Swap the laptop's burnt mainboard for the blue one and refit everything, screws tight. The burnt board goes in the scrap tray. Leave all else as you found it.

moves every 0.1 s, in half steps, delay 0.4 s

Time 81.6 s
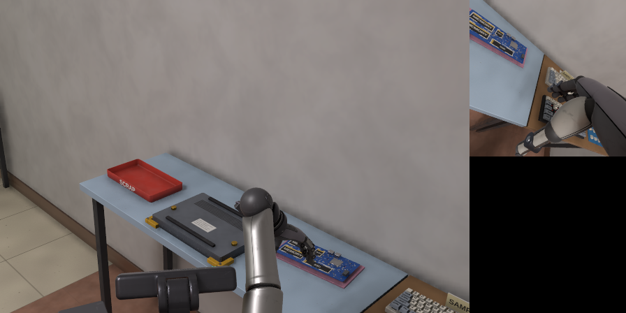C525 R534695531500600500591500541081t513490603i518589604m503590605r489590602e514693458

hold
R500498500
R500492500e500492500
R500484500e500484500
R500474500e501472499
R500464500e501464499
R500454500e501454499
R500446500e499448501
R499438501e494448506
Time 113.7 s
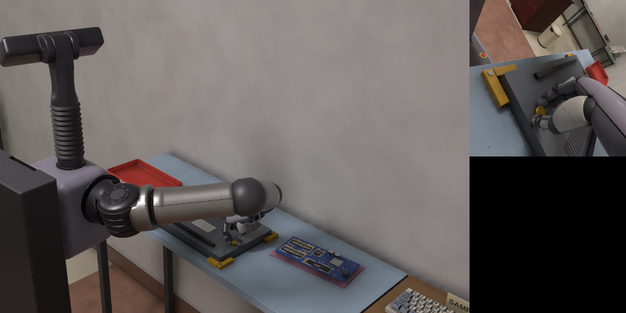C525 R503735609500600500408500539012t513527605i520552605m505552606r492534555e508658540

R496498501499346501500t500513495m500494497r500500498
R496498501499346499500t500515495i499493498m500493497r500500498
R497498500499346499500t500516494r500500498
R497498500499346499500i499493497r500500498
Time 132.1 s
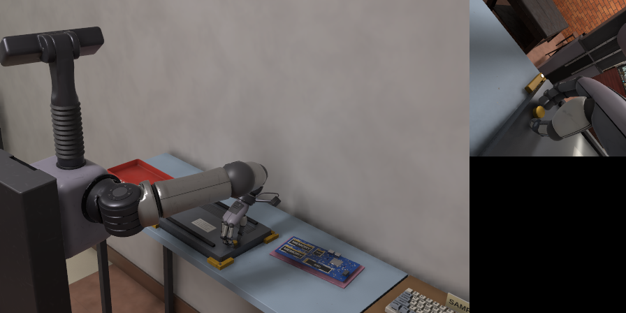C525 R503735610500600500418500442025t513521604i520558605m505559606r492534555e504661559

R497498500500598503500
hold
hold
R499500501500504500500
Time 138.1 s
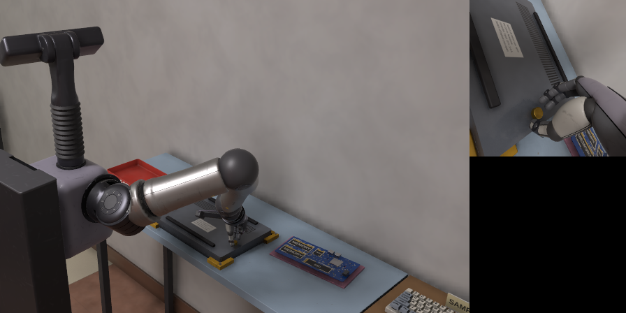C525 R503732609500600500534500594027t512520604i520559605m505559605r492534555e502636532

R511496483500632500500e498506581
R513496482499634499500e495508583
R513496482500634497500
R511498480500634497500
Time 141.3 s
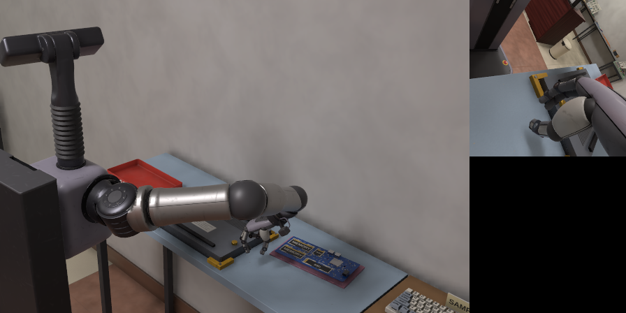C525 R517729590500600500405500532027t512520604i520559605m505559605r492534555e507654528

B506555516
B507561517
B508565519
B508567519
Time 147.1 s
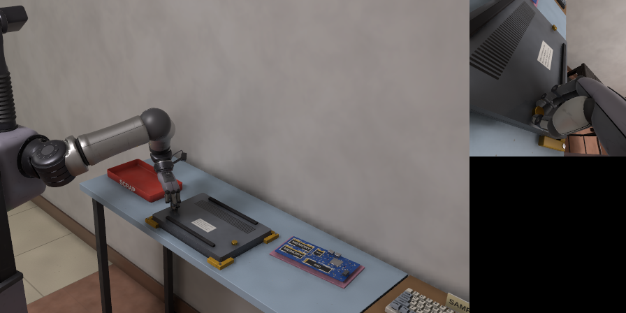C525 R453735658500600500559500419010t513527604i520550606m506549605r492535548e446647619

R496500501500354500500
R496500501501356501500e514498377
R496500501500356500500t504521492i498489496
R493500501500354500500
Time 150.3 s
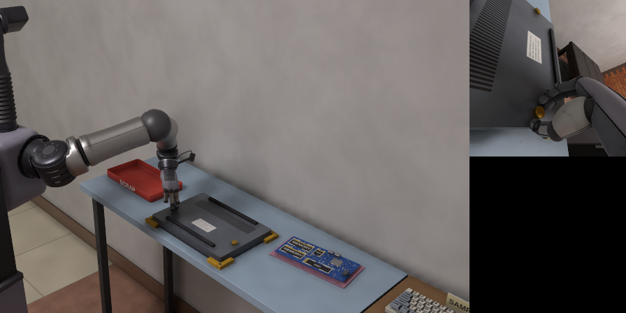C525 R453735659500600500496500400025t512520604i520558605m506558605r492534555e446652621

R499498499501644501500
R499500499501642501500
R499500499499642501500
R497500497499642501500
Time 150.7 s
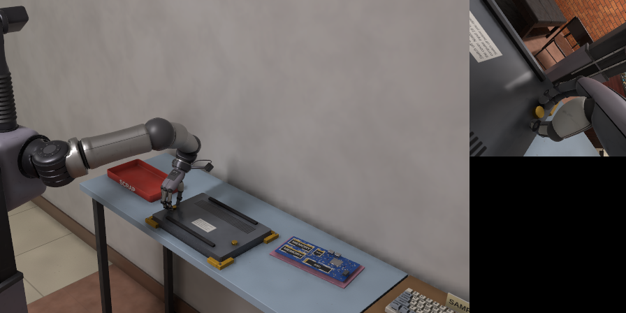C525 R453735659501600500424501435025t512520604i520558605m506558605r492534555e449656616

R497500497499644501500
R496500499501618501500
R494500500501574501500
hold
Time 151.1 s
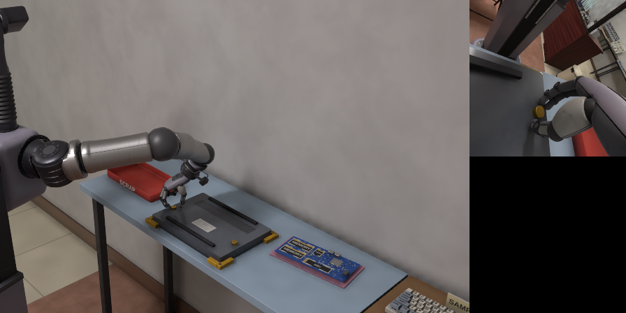C525 R454735659501600500401501511025t512520604i520558605m506558605r492534555e453656599

R497500503500510500500
hold
Rt501501500
Rt501508499i500497500m499496499r500500499
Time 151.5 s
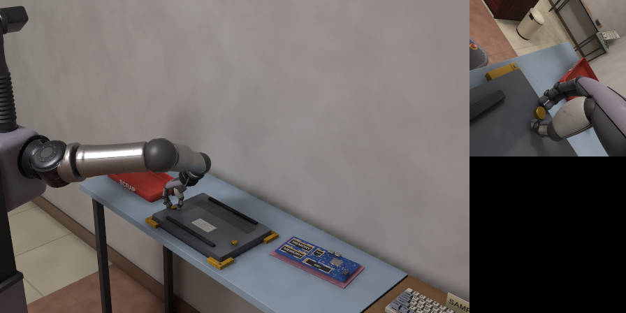C525 R453735658500600500420500559025t512520604i520558605m506558605r492534555e453657586

R500498500500496500500t502515497i499494499m499493498r500500497
R500498500500494500500t502517495i499492498m499492497
R500498500500492500500t501513496i499493498m500493498
R496498501500492500500r500500498
Ri500495499r500500498
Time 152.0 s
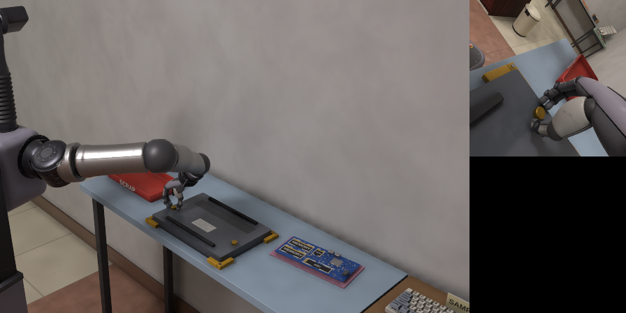C525 R453735659500600500420500560020t513524604i520557605m505556605r492534555e453657586

Rt501512496m500496499r500500498
Ri499495499m500496499r500500498
R497498500t500508497i499497499m500497499
Rt500502500i500499500m500499500r500500501
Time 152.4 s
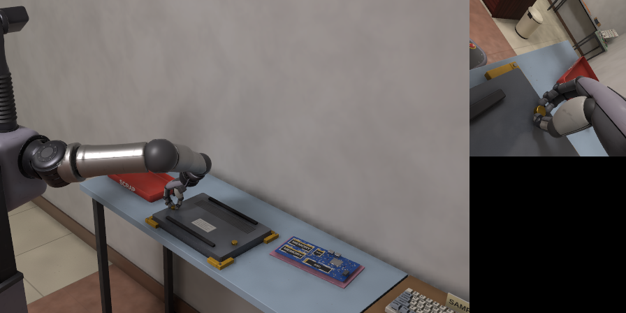C525 R454736658500600500418500557011t513528603i519552604m505551603r492534551e453657587

Rt500499500i500501500m500501500
Rt500498500i500503500m500503500
Rt500497500i500504500m500504500
hold
Ri500501500m500502500
Rt500497500i500501500m500503500r500500502
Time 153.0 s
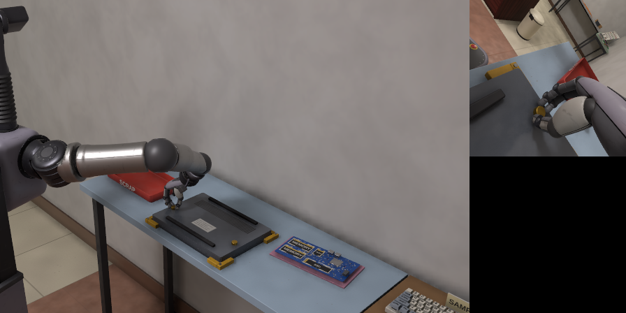C525 R454735659500600500417500556013t513526604i520553604m505552604r492534551e453657587

Rt499496501i500502501m500503501r500500503
Rt499496501i500503501m500503501r500500503
Rm500502501r500500503
R499496501t500498500
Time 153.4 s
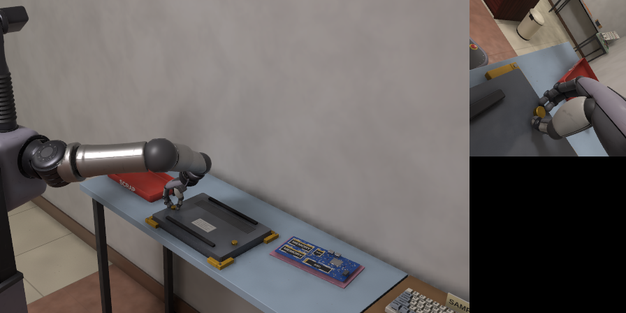C525 R453735659500600500417500556020t513524604i520556604m505556604r492534551e453657587

R500490500t500498500
R499476501500502500500
R497466500500506500500
R494466500500514500500m500501500
R496474499500518500500
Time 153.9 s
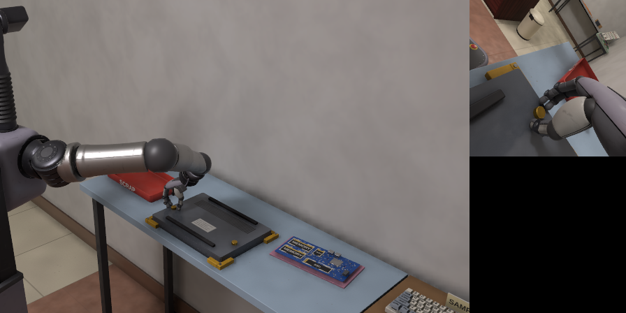C525 R454735659500600500417500556026t513520604i520559605m505559605r492533555e453656587

R497486500500516500500
hold
hold
hold
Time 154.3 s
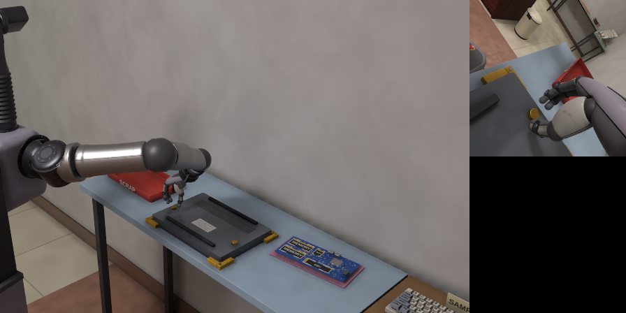C525 R453731659500600500420500560028t513519604i520559605m505559605r492534555e452655583

R497510500t500501500m500499500
R499522499
R499532499
R500530500
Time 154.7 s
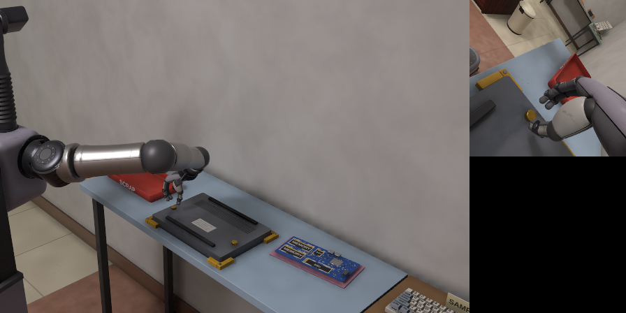C525 R453730659500600500423500564028t513519604i520559605m505560605r492534555e452655582

R497522500
R497510500499500499500
hold
hold
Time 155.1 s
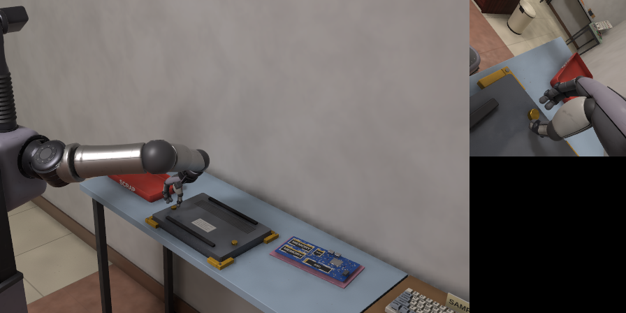C525 R453733658500600500423500564027t513520604i520559605m505559605r492534555e452656584

hold
R499498501500498500500t500505500i500495500m500496500
R499498501501494501500
R499498501501492501500i500495500m500496500
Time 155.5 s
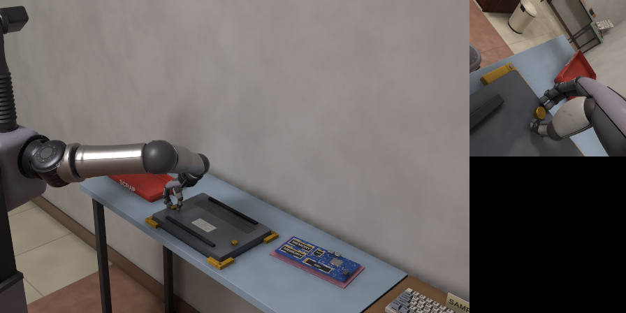C525 R453735658500600500423500564027t513520604i520559605m505559605r492534555e452657584

R499500501500492500500t500504500i500495500m500496500
R499500501500492500500t500504500i500495500m500496500
R499498501500484500500t500504500i500495500m500496500
R500498500500448500500t500499500i500499500m500496500
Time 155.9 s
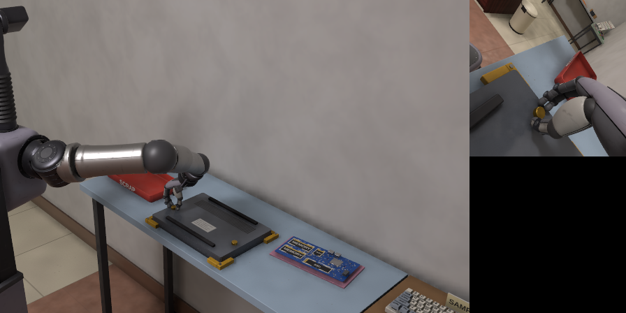C525 R453735659500600500422500562018t513524604i520554605m505555605r492534555e453657585

R500500500499406499500m500495500
R499500501500376500500t500505499i500496499m500499499
R499500501500362500500t501511497i499493498m500497498r500500498
R497500500500358500500t501515496i499490497m500495497
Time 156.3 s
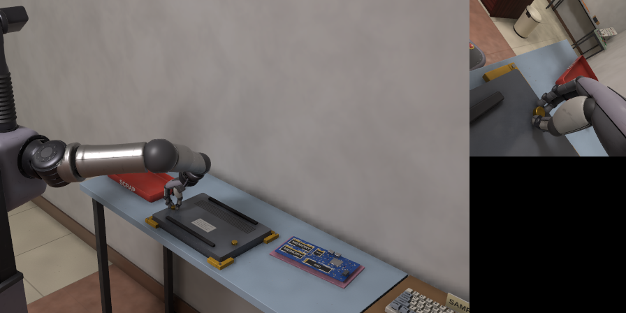C525 R453735658500600500416500554013t513526605i520551606m505551605r492534555e453657588

R497500500500356500500t501515495i498490497m500494497r500500497
R497500500500356500500t501515495i498489496m500493497
R497500500500358500500t502516494r500500498
R497500500499358499500r500500498
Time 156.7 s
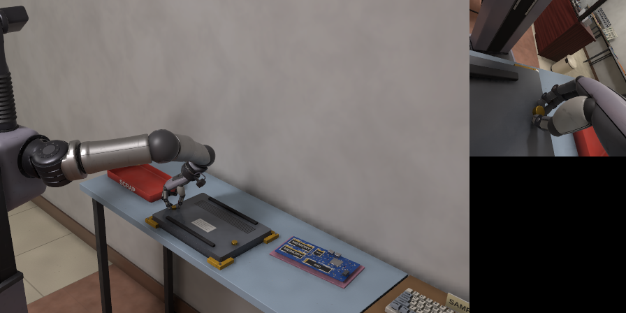C525 R454735659500600500402500483010t513528604i520551606m505550605r492534554e452657606

R497500500499358499500r500500498
R497500500499356499500r500500498
R500500500500356500500
R500498500500356500500r500501498
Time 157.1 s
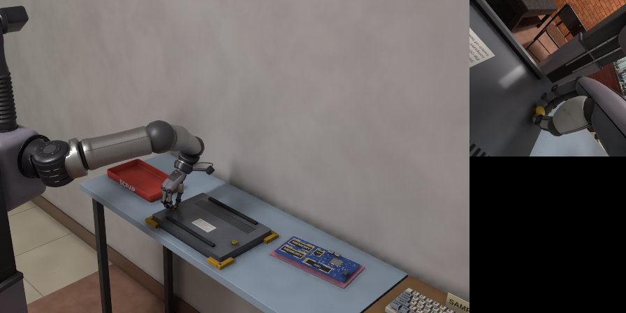C525 R453735659500600501445500416010t513528604i520550606m505550605r492534551e448656618

R500498500500358500500
R499500501500358500500
R499500501500358500500
R499500501500358500500r500501499
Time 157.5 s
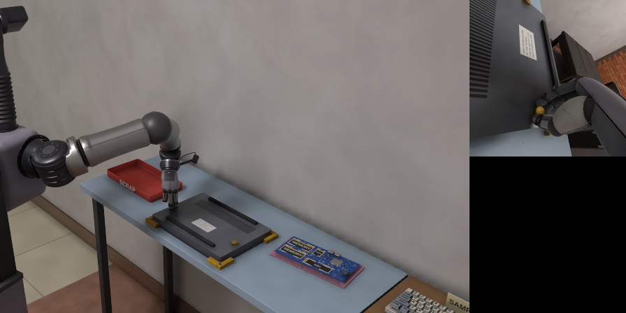C525 R453735659500600500525500403010t512528604i520550606m505550605r492534549e446650621

R499500501500358500500
R499500501500358500500
R499498501500358500500
R497498500500358500500
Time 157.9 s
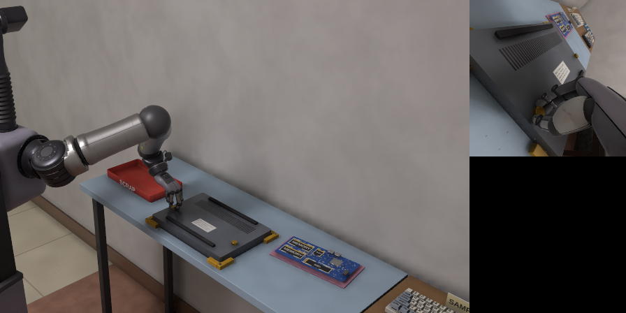C525 R453735659500600500588500452010t512528604i520550605m505550605r492535548e446644614

R497500500500356500500
R497500500500356500500
R496500501501364499500
R497500500501402499500
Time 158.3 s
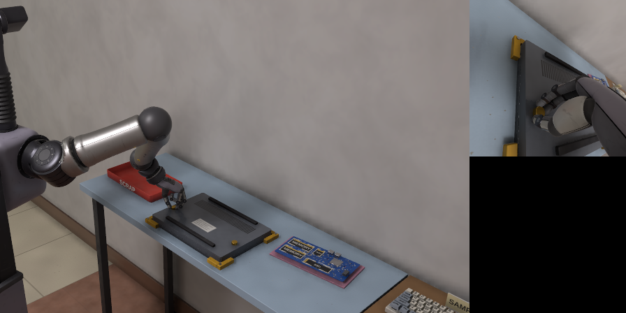C525 R453735658499600500595500531010t512528604i520550605m505550605r492535547e448641597

hold
R497500500500480500500
hold
hold
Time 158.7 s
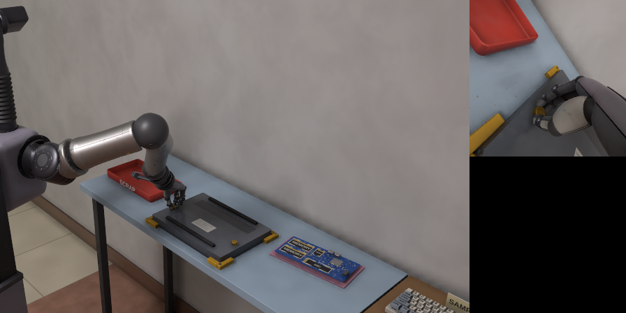C525 R453735658500600500548500588010t513528604i520550605m505550605r492535547e447638585

hold
R496498501499504499500t502508498i499495499m500497499e501504496
R496496501499514499500t500499500i500499500m500499500
R496496501500550500500t500498500i500501500m500502500
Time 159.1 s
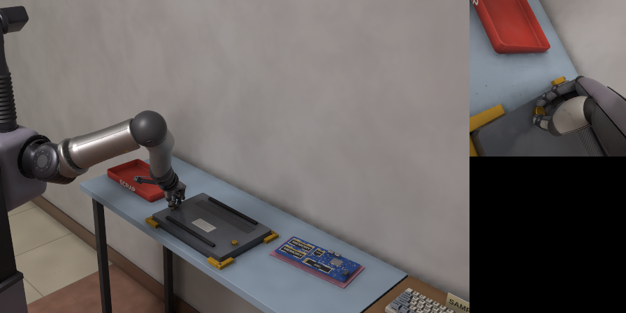C525 R453735658500600501540499592010t513528604i520550605m505550605r492535547e447637585

R496496501500592500500t500497500i500502500m500503500
R496496501500626500500t500497500i500504500m500504500
R499496501500640500500t500495500i500507500m500506500r500499502
R499496501500642500500r500499504
R499498501501642499500i499503499r500499505
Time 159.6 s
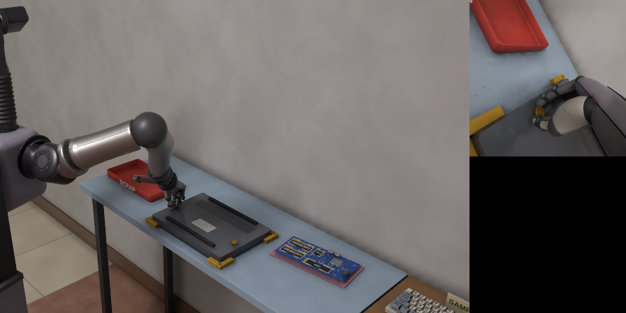C525 R453735658500600500553500585013t512526604i521551606m505552605r492535547e448640585

R499498501500642497500r500499505
R496498501499642499500r500499504
R496498501500642500500
R496498501500642500500
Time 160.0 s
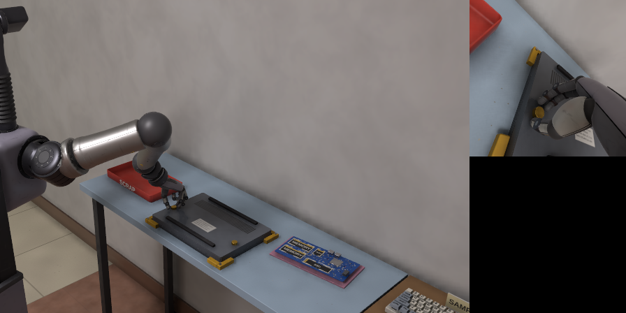C525 R453735659499600500597501523024t512521604i521558606m505558605r492534550e448641601

R497498500500642500500
R497498500500642500500
R497498500500642500500
R497498500500642500500
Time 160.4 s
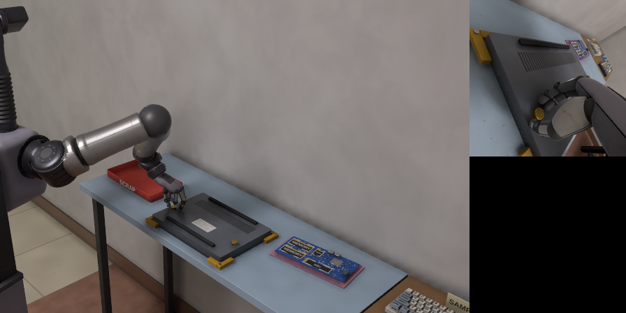C525 R453735659500600500583500445025t512521604i520558605m505558605r492533555e446645616

R497498500500642500500
R497498500500642500500
R499498499501642501500
R499498499501642501500
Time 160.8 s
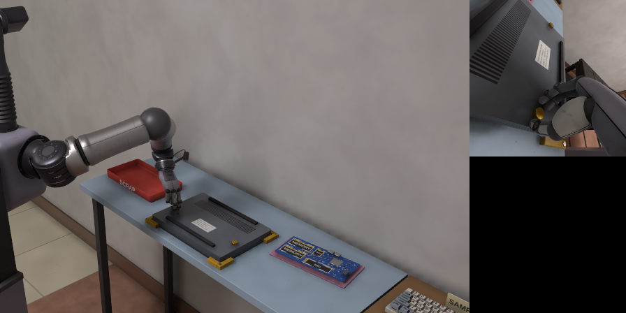C525 R453735659500600500516500401025t512521604i520558605m505558605r492533555e446651621

R499498499500642500500
R499500499500642500500
R499500499500642500500
R499500499500642500500
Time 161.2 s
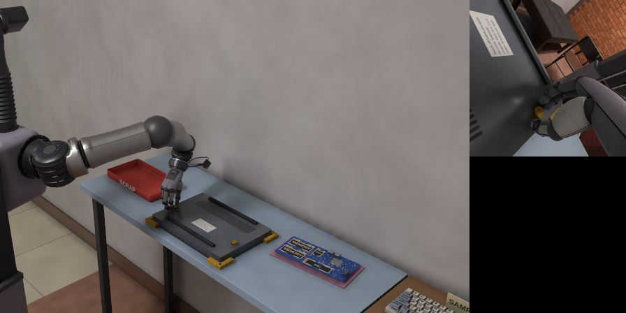C525 R453735659500600500439500421025t512521604i520558605m505558605r492533555e448656616

R497500497501642501500
R496500499501634501500
R494500500500596503500
R496500501500554503500
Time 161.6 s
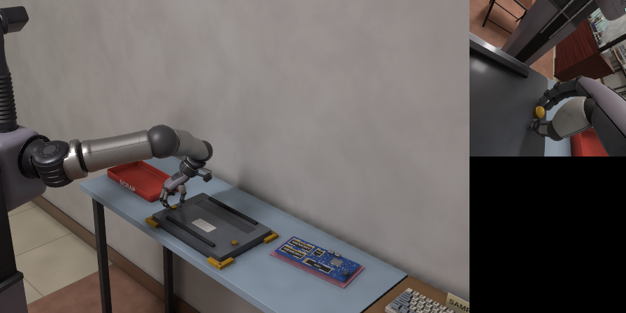C525 R454735659501600500400501490025t512521604i520558605m505558605r492533555e452656602

hold
R499500501
hold
hold
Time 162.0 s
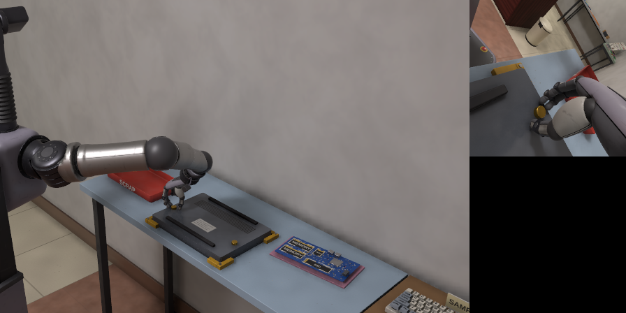C525 R453735658500600500417500556025t512521604i520558605m505558605r492533555e453656586

R499498499501496499500t500505500i500496500m500495500
R500498500501492499500
R500498500501490499500i500496500m500495500
R499498501500490500500t500504500i500496500m500495500
R497498500500492500500t500504500i500496500m500495500
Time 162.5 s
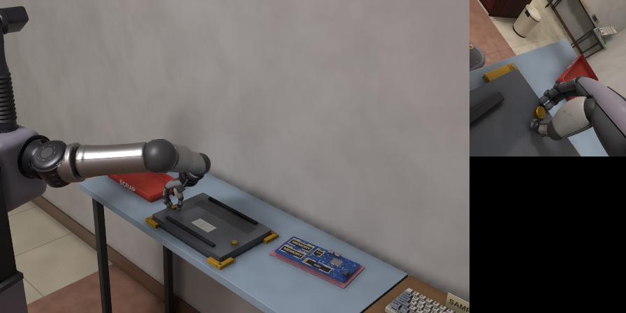C525 R453735658500600500420500560025t512521604i520558605m505558605r492533555e453657586

R497500500499484499500t500504500i500496500m500497500
R499500499499446499500t500502499i500499500m500498499
R500500500499400499500t501508498i499497499m500496498r500501499
R499500501500366500500t502514495i499494498m500492496r500500498
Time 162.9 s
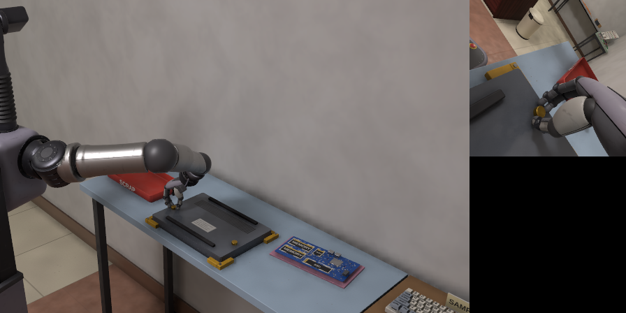C525 R454735659500600501417500556014t512526604i520553605m505552606r492533555e453657587

R497500503499350501500t502515495i499492497m500491496r500500497
R496498501499346501500t501515495i499491497m500490496
R497498500499346499500r500500498
R497498500499346499500t500513496i498493498m499492497r500500498
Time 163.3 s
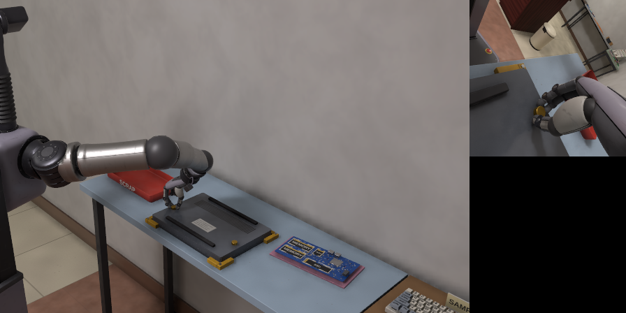C525 R454735658501600500403501524011t513528604i520552605m505552606r492534554e453657598

R497498500499346499500t500512496i498495498r500500498
R497498500497346500500t500511496m500494497r500500498
R497498500499346501500t500513496i499494498m500493497r500500498
R497498500499346501500t500514495r500501498
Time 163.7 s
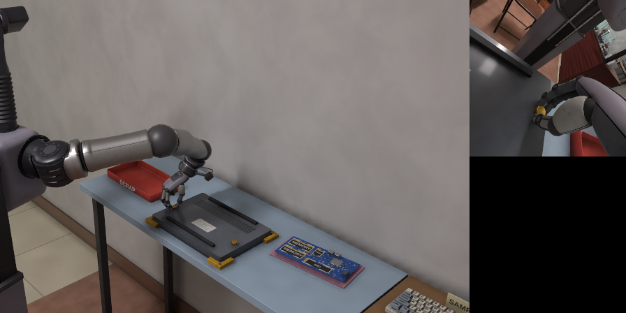C525 R453735659501600501419501441010t513528604i520551605m506551605r492534551e449656615

R499498499500346500500t500516494i499493497m500492496
R499498499499348499500
R499498499499348499500i499493498r499501499
R499498499499348499500
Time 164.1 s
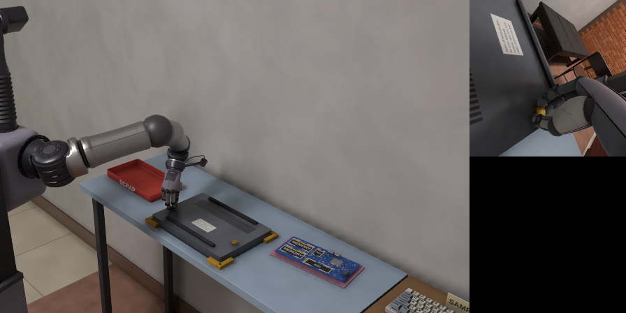C525 R453735659500600500495500400010t513528604i520551605m505550605r492534549e446652621

R499498499500346500500
R499498499500346500500e519480403
R499498499500346500500
R499498499500346500500
